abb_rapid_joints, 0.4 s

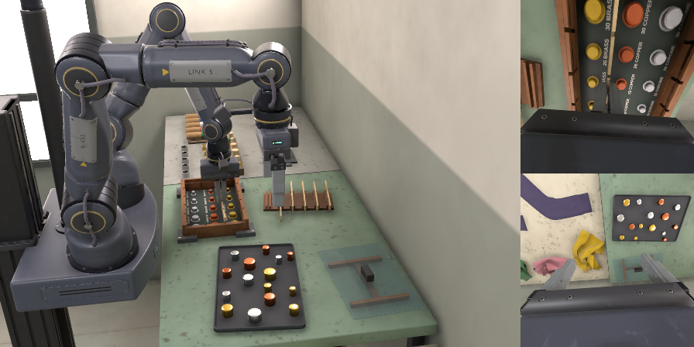R joints -1 10 -10 77 -18 89 -10, 427 -369 364, 0 0 -100, 0 100 0, 110. L joints -8 33 -11 127 -35 25 121, 354 205 46, 0 -1 -100, -100 -1 0, 3. Torso joints 577. Base. Camera 290 -1314 840, 11 90 -43, 99 -13 -3
T_ROB_R: MoveAbsJ [-0.7,9.9,-10.5,77.4,-18.0,89.4,-9.9], vmax, fine, tool0;
T_ROB_R: g_MoveTo 110.0;
T_ROB_L: MoveAbsJ [-7.9,33.0,-11.1,126.5,-34.7,24.5,121.1], vmax, fine, tool0;
T_ROB_L: g_MoveTo 3.2;
Set_torso [577.0];
Set_base [0.0,0.0,0.0];

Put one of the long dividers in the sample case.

T_ROB_L: MoveAbsJ [-8.6,34.5,-12.1,126.5,-35.5,23.2,122.0], vmax, fine, tool0;
T_ROB_L: g_MoveTo 0.2;
Set_base [-0.1,0.1,0.0];
